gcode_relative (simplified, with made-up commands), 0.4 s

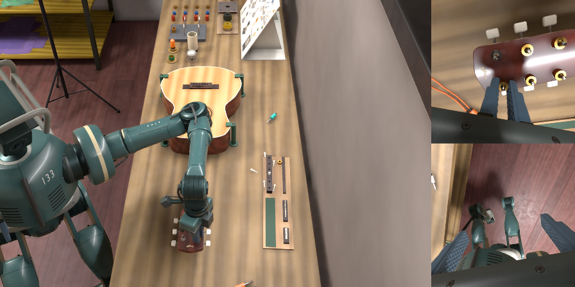R 323 -140 1132, 0 0 -100, 0 -100 0, 110. L 396 380 905, 0 0 -100, -57 82 0, 13. Base. Camera 1218 14 2132, -64 34 -69, 48 88 -2

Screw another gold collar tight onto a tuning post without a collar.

T2 G91 G1 X0.0 Y0.0 Z0.0 A0.0 B0.3 C-40.4 S8.1
